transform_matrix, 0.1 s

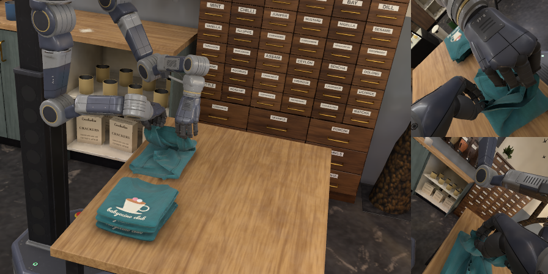R 352 -73 920, 0 37 -93, -1 93 37, 0, tips 15 44 122, 21 59 126, 4 58 125, -13 52 122, -28 54 109. L 473 -61 918, -1 35 -94, -1 94 35, 0, tips 16 -45 122, 22 -59 125, 4 -56 124, -13 -52 122, -28 -54 109. Base. Camera 884 -1492 1642, -20 87 -44, 96 27 9
right matrix: -1.000 -0.014 -0.005 0.352 -0.015 0.927 0.374 -0.073 -0.001 0.374 -0.928 0.920; gripper: 0.000; thumb: 0.015 0.044 0.122; index: 0.021 0.059 0.126; middle: 0.004 0.058 0.125; ring: -0.013 0.052 0.122; little: -0.028 0.054 0.109
left matrix: -1.000 -0.014 -0.008 0.473 -0.016 0.936 0.352 -0.061 0.002 0.352 -0.936 0.918; gripper: 0.000; thumb: 0.016 -0.045 0.122; index: 0.022 -0.059 0.125; middle: 0.004 -0.056 0.124; ring: -0.013 -0.052 0.122; little: -0.028 -0.054 0.109
base: 0.000 0.000 0.000

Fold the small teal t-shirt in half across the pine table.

right matrix: -1.000 -0.014 -0.003 0.353 -0.014 0.924 0.382 -0.088 -0.002 0.382 -0.924 0.908; thumb: 0.017 0.058 0.116; index: 0.021 0.046 0.121; middle: 0.005 0.053 0.122
left matrix: -1.000 -0.015 -0.003 0.473 -0.016 0.930 0.368 -0.075 -0.002 0.368 -0.930 0.908; thumb: 0.017 -0.060 0.116; index: 0.021 -0.046 0.121; middle: 0.005 -0.052 0.122
